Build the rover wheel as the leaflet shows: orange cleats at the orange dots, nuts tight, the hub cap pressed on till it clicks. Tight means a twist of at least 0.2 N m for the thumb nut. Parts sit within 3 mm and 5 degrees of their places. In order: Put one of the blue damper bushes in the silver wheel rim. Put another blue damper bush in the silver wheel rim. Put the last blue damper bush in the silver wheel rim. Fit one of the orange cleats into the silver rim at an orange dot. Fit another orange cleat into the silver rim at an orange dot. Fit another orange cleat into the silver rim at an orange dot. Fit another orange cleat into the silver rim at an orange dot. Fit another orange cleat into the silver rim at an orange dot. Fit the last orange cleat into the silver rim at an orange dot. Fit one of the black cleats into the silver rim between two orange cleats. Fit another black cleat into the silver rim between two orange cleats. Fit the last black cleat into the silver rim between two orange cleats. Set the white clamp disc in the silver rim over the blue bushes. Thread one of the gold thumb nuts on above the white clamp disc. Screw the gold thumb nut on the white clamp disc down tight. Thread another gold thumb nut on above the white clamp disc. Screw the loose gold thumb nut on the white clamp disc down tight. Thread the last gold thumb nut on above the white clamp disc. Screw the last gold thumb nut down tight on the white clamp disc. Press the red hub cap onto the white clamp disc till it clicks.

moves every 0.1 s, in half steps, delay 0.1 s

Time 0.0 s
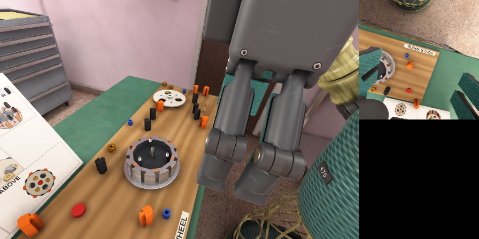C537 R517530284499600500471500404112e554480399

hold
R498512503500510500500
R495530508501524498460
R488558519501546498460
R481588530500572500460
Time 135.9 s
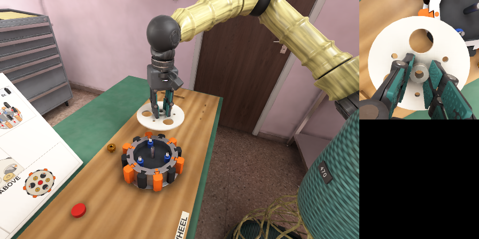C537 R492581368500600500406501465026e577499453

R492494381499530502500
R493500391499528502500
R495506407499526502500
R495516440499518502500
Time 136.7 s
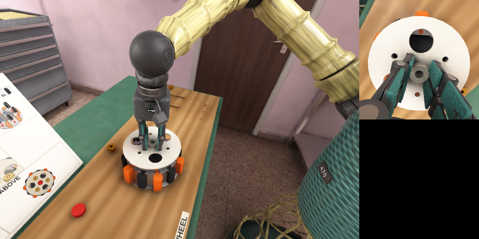C537 R489584337501600500400501493026e560493429

hold
hold
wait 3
R502498501
hold
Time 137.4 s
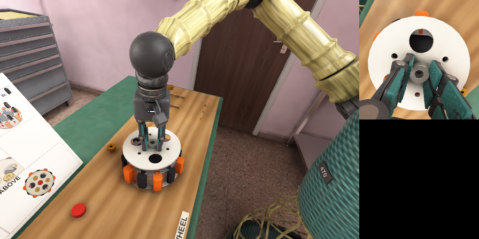C537 R489584337500600500400500493026e560493429

hold
hold
R500502500
R502506501
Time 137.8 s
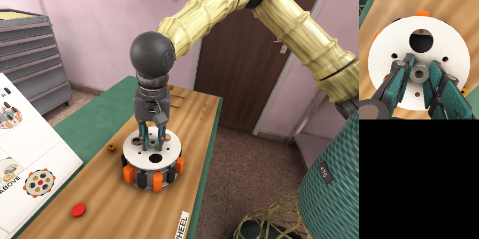C537 R490585337500600500400500493026e560493429

R502508501
R500508500
R501508498
R501508498
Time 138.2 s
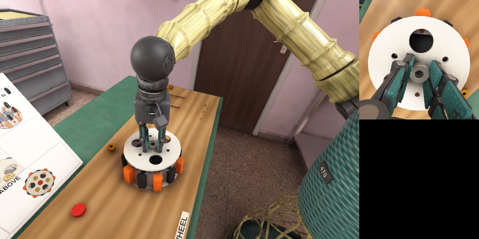C537 R490587337501600500400501493026e559494429

R500508500
R500510500
hold
R501502498
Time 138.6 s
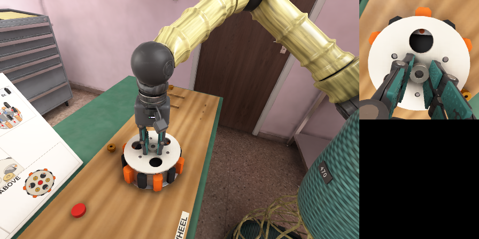C537 R490589337501600500400501493026e559495429

hold
hold
hold
R500504500
R500510500
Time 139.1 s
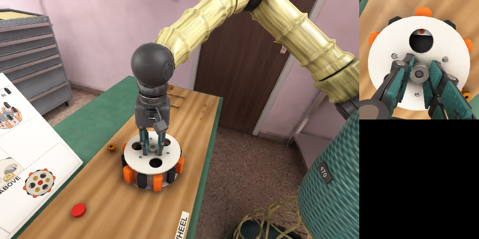C537 R490589337500600500400500493026e559495429

R500510500
R500508500502500501516
R501504498
hold
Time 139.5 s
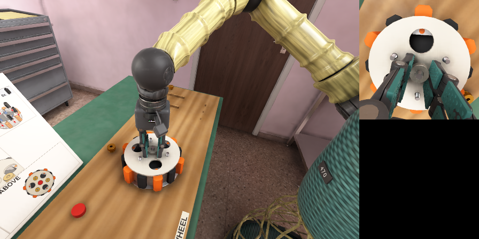C537 R490592337500600500400500493041e558496429

R500500500
hold
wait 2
R500478500
R494456501498494499500
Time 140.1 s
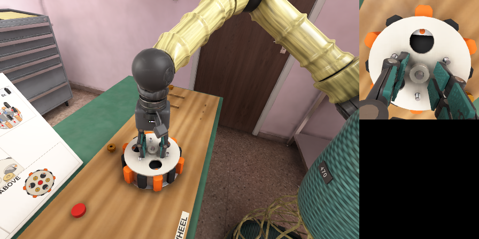C537 R490591337500600501400500493042e558495429

R462452512500470500500
R426464524500446500504
R397484532498430499500
R387502537500424500500
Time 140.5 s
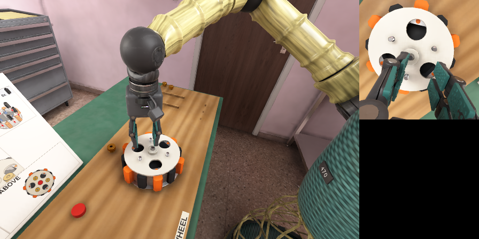C537 R479582341500600500406500465042e555500429

R389516537499426502500
R403528531499434502500
R435536521501454503500
R468534510502474504500
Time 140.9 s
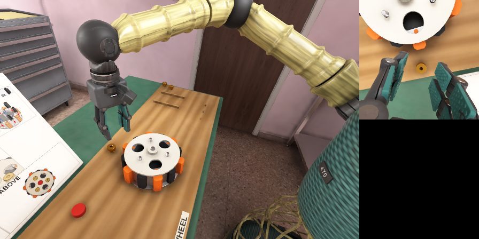C537 R458585348501600499433500426046e548511427

R490518501501488503500
hold
hold
R500502500
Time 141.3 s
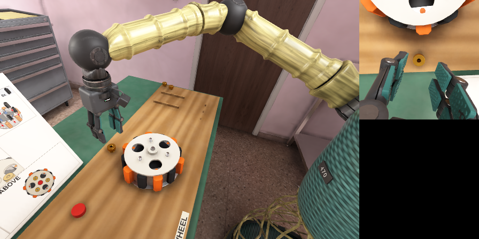C537 R454589349500600499442500418046e546515426

hold
hold
R501512498
R501526498
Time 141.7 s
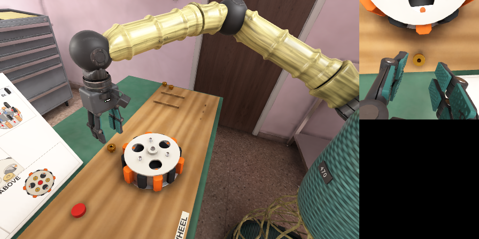C537 R454590349500600500442499419046e546515426

R500540500
R502548501
R503546499
R501538498
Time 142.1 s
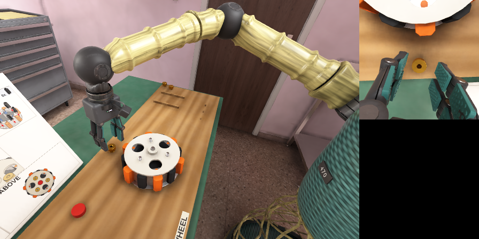C537 R454600349500600500442500419046e545520426

R501528498
R500518500
R500508500
hold
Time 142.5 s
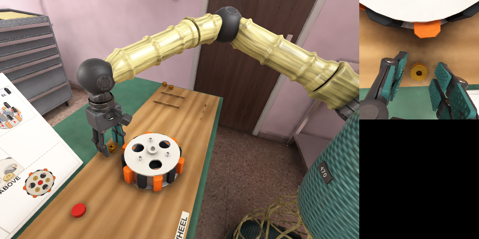C537 R454605349500600500442500419046e544522426

hold
R500498500500500500460
R500498500500500500460
R500498500500500500460
R500500500500500500468
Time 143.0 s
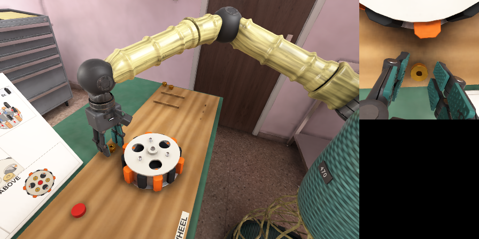C537 R454605349500600500442500419023e544522426

hold
hold
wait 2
R501480498
R503454499500498500500
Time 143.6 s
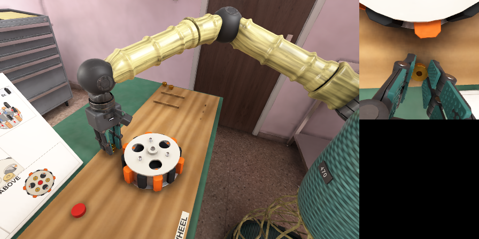C537 R454604349500600500442500419022e544522426

R511424497502490501500
R524406492501480498500
R545404485501464498500
R568414479500450500500
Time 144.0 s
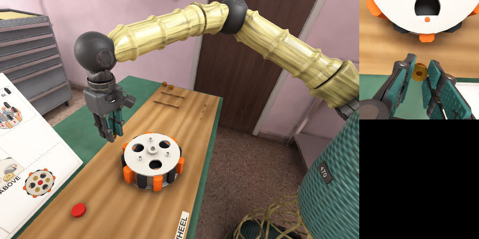C537 R460585347500600500456500410022e549512428

R591436472500440500500
R607462466499432497500
R612490464499426497500
R611510466499426497500
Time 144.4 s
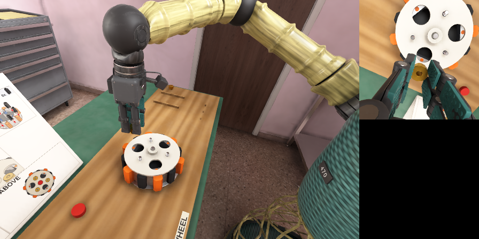C537 R479575341499600500497500400022e554508434

R603524468499430497500
R588532473499438497500
R554534482499458497500
R524530492499480497500
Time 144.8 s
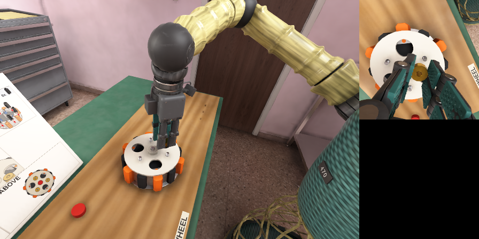C537 R499581335499600500545500411022e558510440

R508520498501492498500
R503512499
R501504498500500500500
hold
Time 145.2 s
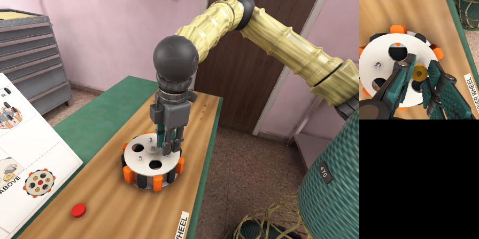C537 R501584334500600500550500413022e557512440

hold
R500500500
R500504500
R498508499
R499510497
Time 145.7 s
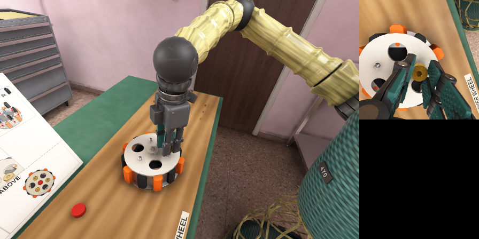C537 R501585334500600500550500413022e557513440

R501508498
R500508500
R500508500
R500508500
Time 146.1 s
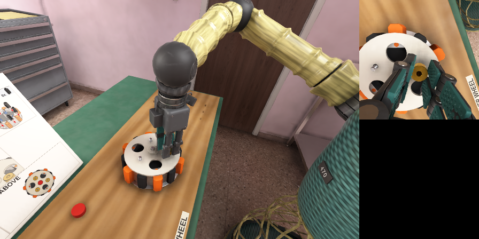C537 R500587334500600500550500413022e557514440

R500508500
R500500500
hold
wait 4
R500500500500508500500
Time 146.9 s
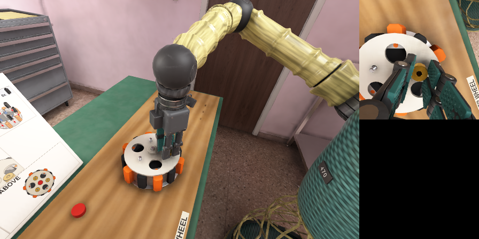C537 R501588334500600500550500413022e556514440

R500500500500544500500
R500500500500584500500
R500500500500602500500
R500500500502604501500
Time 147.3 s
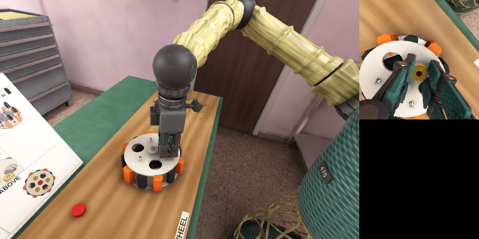C537 R501588334500600500509500400022e557511439

R501500498502604501500
R501500498500604500500
R500500500501604498500
R500500500501604498500
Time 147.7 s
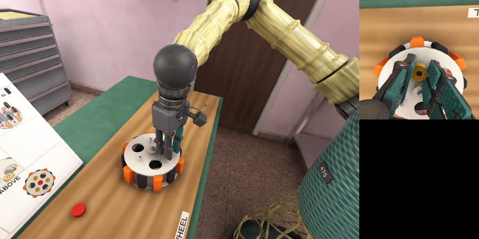C537 R501588334500600500428500431022e560501436

R500500500502604501500
R500500500502604501500
R500500500501604498500
R500500500501606498500
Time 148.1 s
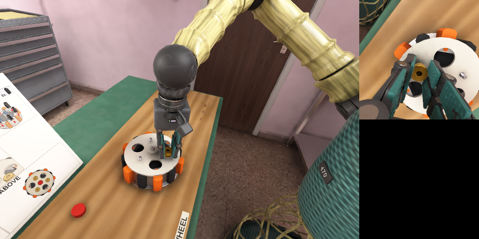C537 R501588334500600500400500493022e561494432

R501500498503608499500
R501500498503610499500
R500500500502610501500
R500500500502610501500
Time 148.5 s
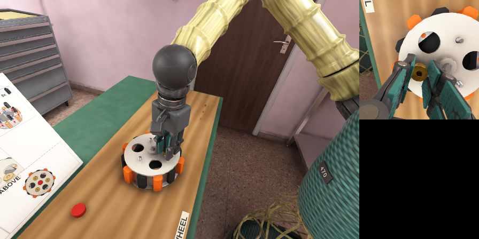C537 R501588334500600500428500569022e564484426

R500500500503610499500
R500500500503610499500
R500500500502612501500e521440437
R500500500502614501500
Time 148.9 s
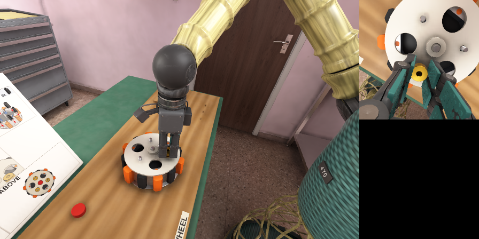C537 R501588334500600499515501599022e569470413

R500500500503614499500
R500500500503614499500e525444414
R500500500503614499500
R500500500504614500500
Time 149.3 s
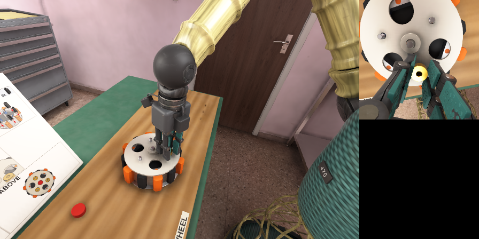C537 R501588334500600499579501561022e573461401

R500500500503614499510
R500500500503580499508
R498500499503532499500
hold
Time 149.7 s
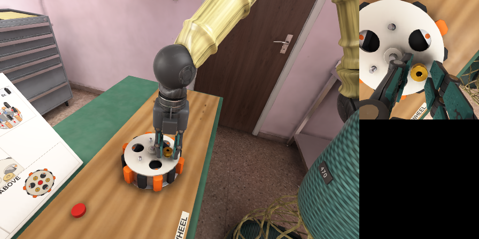C537 R501589334500600500600500497030e578452384

R500500500500500500500
hold
hold
hold
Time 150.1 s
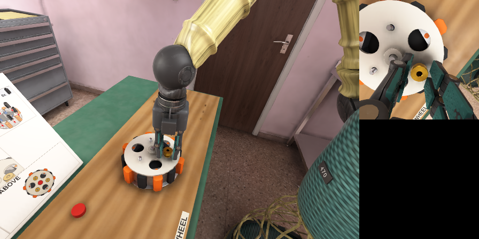C537 R500589334500600500600500496030e578452383

R500498500500450500500e491512532
R500498500500402500500
R499502502500386500500
R499502502500386500500
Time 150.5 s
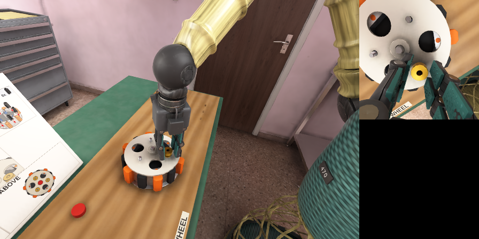C537 R500588334500600500591500543030e576455390

R501500498498386499500e477552582
R501500498498386499500
R500500500499386502500
R500500500499386502500
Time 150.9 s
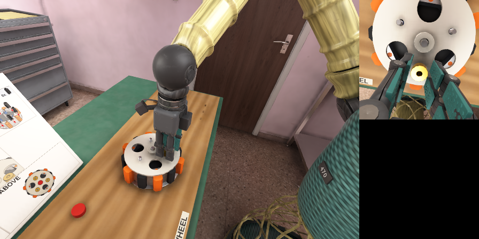C537 R500588334500600500514500599030e569470413

R501500498498388499500
R501500498498390499500e480554547
R498500499500392500500
R499500497500392500500
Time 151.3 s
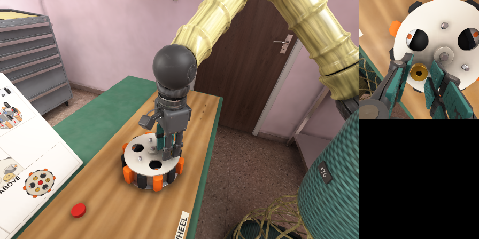C537 R500588334500600500443500582030e566479422

R500500500500390500500
R500500500498390499500
R501500498498394499500
R501500498500396500500
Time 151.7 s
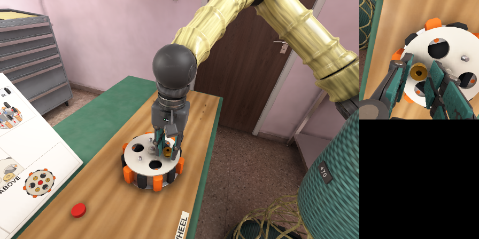C537 R501588334500600500401500513030e562491430

R500500500500396500500
R500500500500396500500
R500502500500396500500
R501500498500396500500
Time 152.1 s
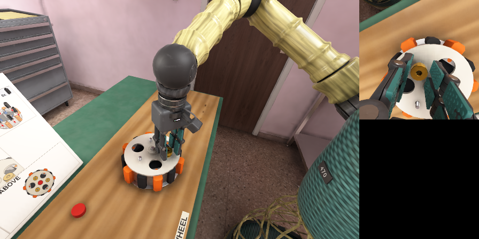C537 R501588334500600500428500431030e559502436

R501500498498396499500
R500500500498396499500
R500500500500396500500
R499500497500396500500
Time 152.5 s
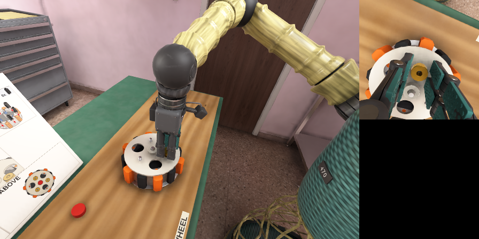C537 R501588334500600500489500401030e558509439

R501500498500396500470
R500500500500428500500
R500500500500470500500
hold
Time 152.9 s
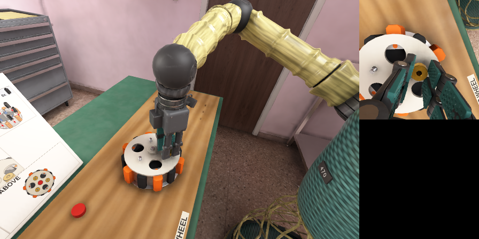C537 R501588334500600500549500413023e556515440

hold
hold
R500500500500544500500
R500500500500590500500
R500500500502604501500
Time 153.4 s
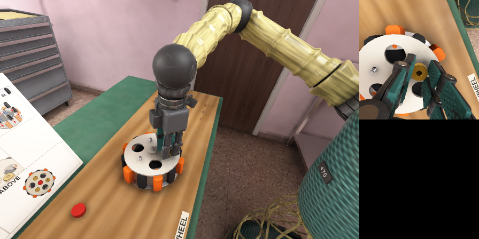C537 R501588334500600500538500407022e556514440

R500500500502604501500
R500500500502604501500
R500500500500604500500
R500500500501604498500
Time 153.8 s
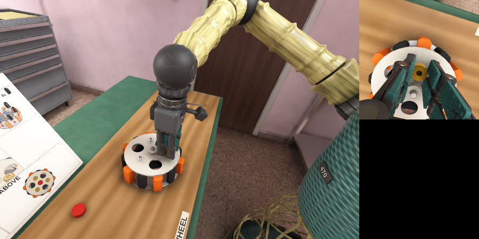C537 R501588334500600500460500408022e558506438

R500500500501604498500
R500500500502606501500
R500500500502604501500
R500500500503604499500
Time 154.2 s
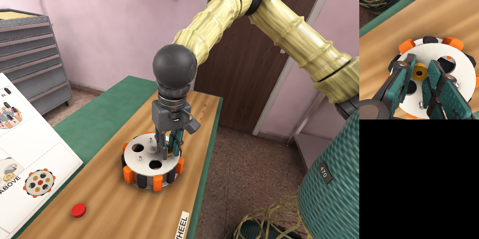C537 R501588334500600500406500465022e561498434

R500500500501606498500
R500500500500608500500
R500500500502610501500
R500500500503610499500
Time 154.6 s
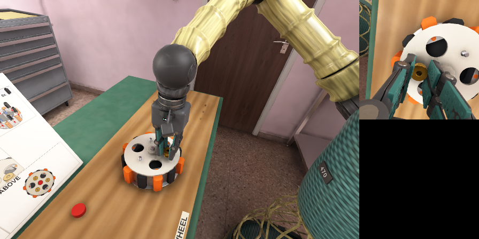C537 R501588334500600499410500543022e563488429

R500500500503610499500
R500500500503608499500
R500500500502610501500
R500498500502614501500
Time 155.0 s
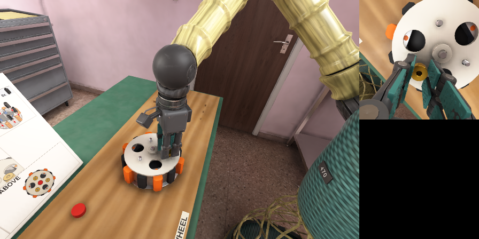C537 R501588334500600500472501596022e566477420

R500498500503614499500e523438429
R500498500503614499500
R501498498503614499500
R500498500503614499500
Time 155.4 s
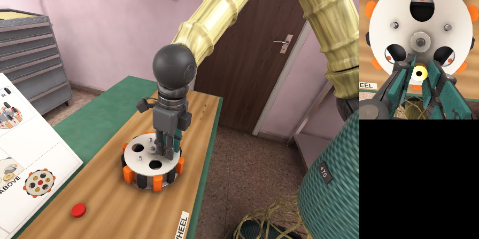C537 R501588334500600499564501577022e572462403

R500498500503614499500e526446406
R500498500503614499510
R500498500503580499508
R500498500503532499500
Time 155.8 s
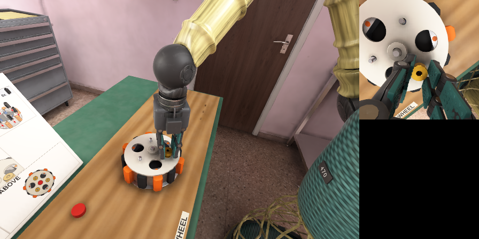C537 R501588334500600499600500503032e577453385

hold
hold
hold
hold
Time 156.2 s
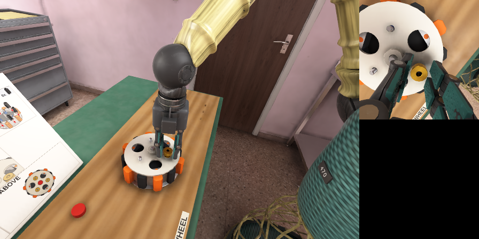C537 R501588334500600500600500496030e577452384

hold
R500500500500452500500
R501500498500404500500
R499502502500386500500e475546586
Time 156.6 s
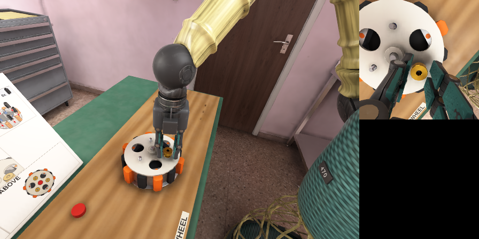C537 R501588334500600500598500522030e575456393

R499502502500384500500
R501500498498386499500
R500500500498386499500e476554575
R499500502497386501500
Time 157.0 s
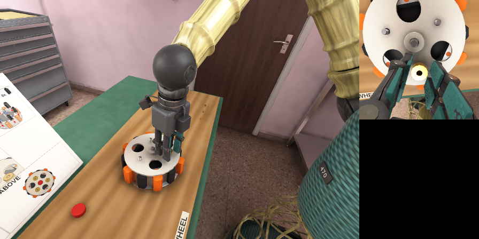C537 R501588334500600500546499589030e570468410

R501500498499386502500
R501502498500388500500
R500502500500390500500
R500500500498392499500
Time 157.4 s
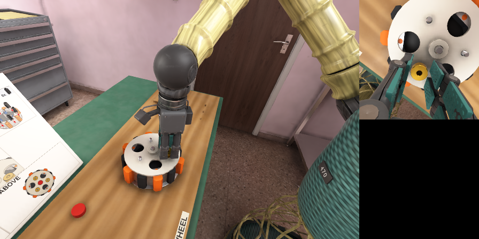C537 R501588334500600500462500592030e565480423

R501500498498392499500e485548535
R501502498500392500500
R501500498500394500500
R500500500500396500500
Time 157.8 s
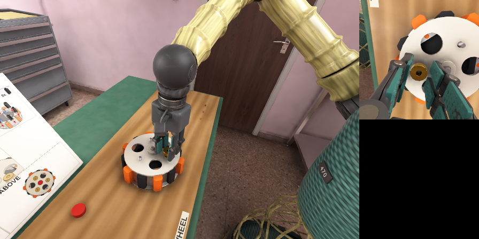C537 R501588334500600500406500534030e562491430

R500502500500396500500
R500500500500396500500
R499500497500396500500
R501500498498396499500
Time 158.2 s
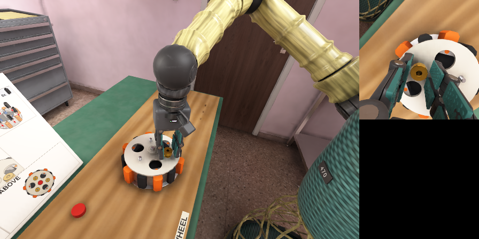C537 R501588334500600500406500466030e560498434

R500502500500396500500
R500500500500396500500
R501500498500396500500
R501500498500396500500
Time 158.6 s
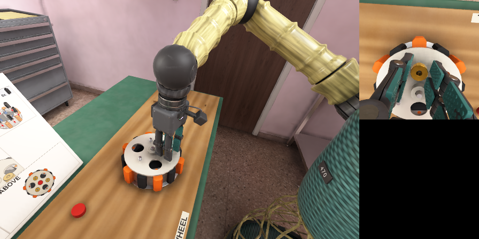C537 R501588334500600500459500409030e558507438

R498500499500396500500
R500500500500398500470
R500500500500424500500
R500500500500466500500
